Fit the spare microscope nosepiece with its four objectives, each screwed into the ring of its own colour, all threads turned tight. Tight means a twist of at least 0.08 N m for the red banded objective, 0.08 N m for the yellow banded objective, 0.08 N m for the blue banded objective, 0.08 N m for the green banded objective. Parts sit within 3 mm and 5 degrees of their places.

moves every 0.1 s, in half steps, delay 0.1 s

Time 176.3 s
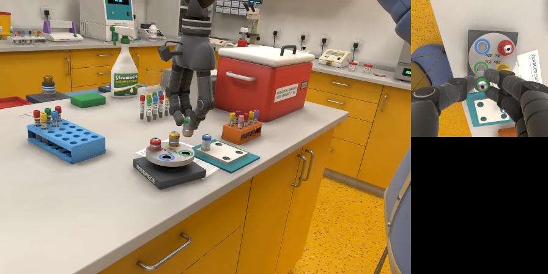C521 R496558432501600500440500580012t500483676i515516677m485519678e560428509

R502544497501500503500
R502548497
R504536497
R504522497500500500500
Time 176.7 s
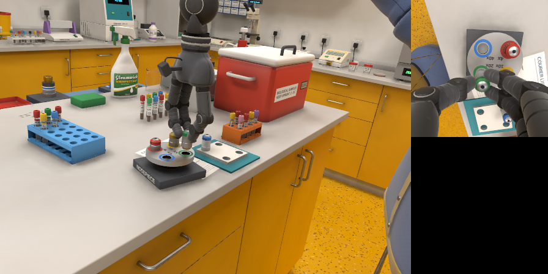C521 R496566431500600500439500580012t500483676i515516677m485519678e556432510

R502512497
R499508497e494504499
R501508498500504500500
R503504499500524500500
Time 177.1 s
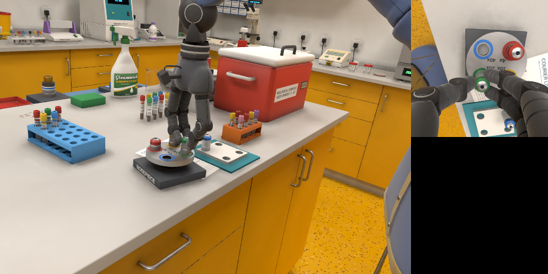C521 R496569431500600500440500580011t500483676i515515677m485519678e554434510

R501504498500548500500
R501504498500572500500
R501504498500590500500e491524511
R501504498500596500500
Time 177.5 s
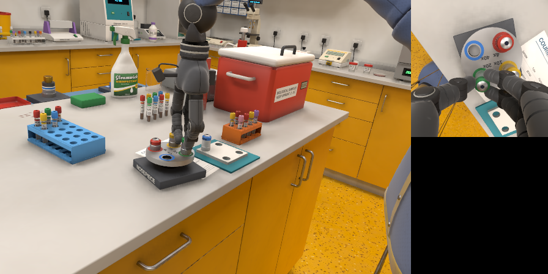C521 R495569431500600500476500597011t500483676i515515677m485519678e554436511

R501504498502598501500
R501504498503600499500e490526513
R502504497501598498500
R504504497500600500500e494526515
